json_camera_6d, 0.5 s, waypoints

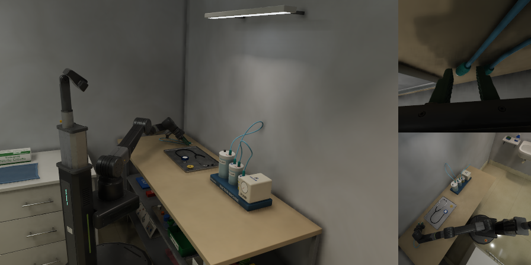R -96 82 2476, 65 70 29, -8 -32 94, 34. Base. Camera 833, 4 -95 -29
{"arm": {"position": [-0.096, 0.082, 2.476], "rotation": [-0.754, 0.638, 0.156, -0.076, -0.321, 0.944], "gripper": 0.034}, "base": [0.000, 0.000, 0.000]}

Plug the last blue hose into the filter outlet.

{"arm": {"position": [-0.096, 0.086, 2.478], "rotation": [-0.754, 0.638, 0.155, -0.077, -0.320, 0.944], "gripper": 0.000}, "base": [0.000, 0.000, 0.000]}
